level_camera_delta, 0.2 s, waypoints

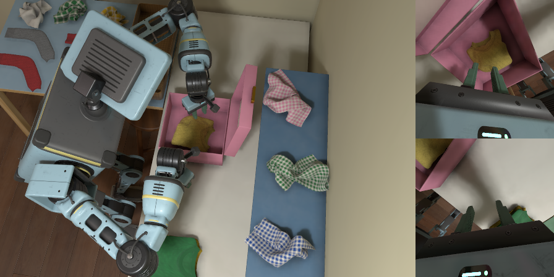R -101 1429 540, 11 99 5, 78 -5 -62, 49. L -43 1440 812, 2 100 -1, -85 1 -53, 30. Base. Camera 2399, -1 90 44, 100 1 0

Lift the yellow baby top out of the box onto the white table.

R507500522500491502500 L507504514498517499500 B500500500
